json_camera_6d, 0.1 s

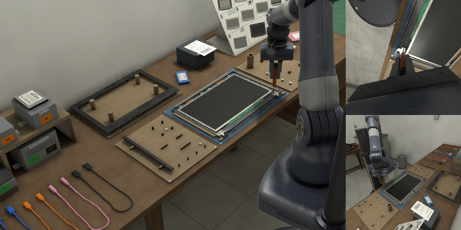R 369 -145 1670, 7 80 60, -99 -2 14, 13. Camera 1816, -7 -79 -60
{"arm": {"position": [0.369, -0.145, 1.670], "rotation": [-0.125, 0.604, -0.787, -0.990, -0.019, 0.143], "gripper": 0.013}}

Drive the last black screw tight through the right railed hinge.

{"arm": {"position": [0.369, -0.142, 1.672], "rotation": [-0.509, 0.546, -0.665, -0.858, -0.260, 0.444], "gripper": 0.000}}
